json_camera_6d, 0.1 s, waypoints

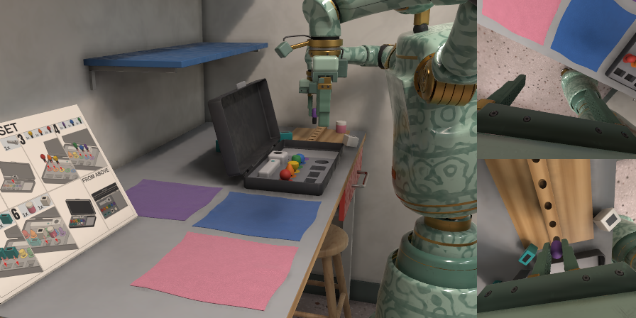R 277 -167 1876, 1 96 27, 95 8 -30, 20. L 172 -91 1060, 1 96 27, 11 -27 96, 110. Base. Camera 469, -1 -96 -27
{"right": {"position": [0.277, -0.167, 1.876], "rotation": [0.314, -0.264, 0.912, 0.949, 0.076, -0.305], "gripper": 0.020}, "left": {"position": [0.172, -0.091, 1.060], "rotation": [-0.994, -0.020, 0.106, 0.108, -0.271, 0.957], "gripper": 0.110}, "base": [0.000, 0.000, 0.000]}

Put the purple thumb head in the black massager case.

{"right": {"position": [0.264, -0.156, 1.828], "rotation": [0.315, -0.260, 0.913, 0.949, 0.077, -0.306], "gripper": 0.018}, "left": {"position": [0.172, -0.090, 1.059], "rotation": [-0.994, -0.020, 0.106, 0.108, -0.271, 0.956], "gripper": 0.110}, "base": [0.000, 0.000, 0.000]}
